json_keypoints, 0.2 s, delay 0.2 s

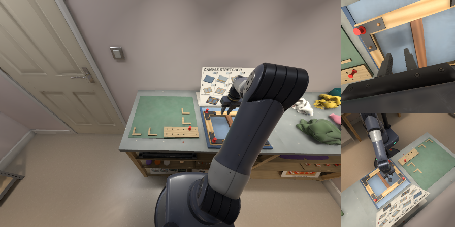R 521 -194 120, 1 0 -100, 1 -100 0, 30. Base. Camera 19 155 682, 65 2 -76, 2 -100 0
{"arm": {"points": [519.4, -193.4, 240.2, 520.6, -168.6, 120.2, 520.9, -218.6, 120.3]}, "base": [0.0, 0.0, 0.000]}

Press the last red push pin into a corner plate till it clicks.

{"arm": {"points": [490.1, -102.0, 235.4, 491.0, -76.5, 115.5, 491.3, -126.4, 115.3]}, "base": [0.1, 0.1, 0.000]}
